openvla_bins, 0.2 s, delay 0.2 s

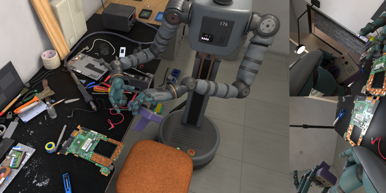R -83 13 989, 61 38 -70, -52 86 1, 70, tips 15 -11 123, 15 104 124, 6 43 75, -10 40 67, -22 40 61. L -20 61 917, -57 81 15, 73 41 55, 57, tips 20 -8 126, 23 -86 128, 3 -72 130, -13 -75 122, -38 -123 85. Camera 907, 1 -67 -74

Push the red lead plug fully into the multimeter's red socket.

123 125 131 140 114 143 115 128 133 128 128 121 128 128 128 128 128 128 128 128 128 128 142 130 123 128 128 128 111 128 128 128 128 128 128 128 128 128 128 128 128 128 128 128
